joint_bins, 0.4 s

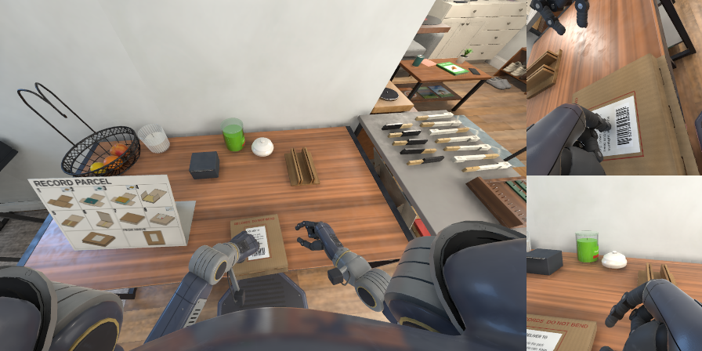R joints -41 -66 13 122 25 8 32, 260 -146 117, 30 59 -75, 95 -13 28, 10, tips 14 31 124, 21 67 125, 7 45 63, -10 43 56, -22 42 51. L joints -14 -31 -18 121 0 -61 -38, 236 46 41, 10 19 -98, -48 87 12, 70, tips 15 11 123, 15 -104 124, 6 -44 74, -10 -40 67, -21 -39 60. Torso joints 585. Base. Camera 99 -7 711, 57 -5 -82, -9 -100 0

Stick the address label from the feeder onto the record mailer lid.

128 128 128 128 128 128 127 28 128 128 128 128 128 128 128 128 128 128 128 128 128 128 128 136 180 140 102 152 103 116 189 128 128 128 128 127 128 128 128 128 128 128 128 128 128 128 128 128 128 128
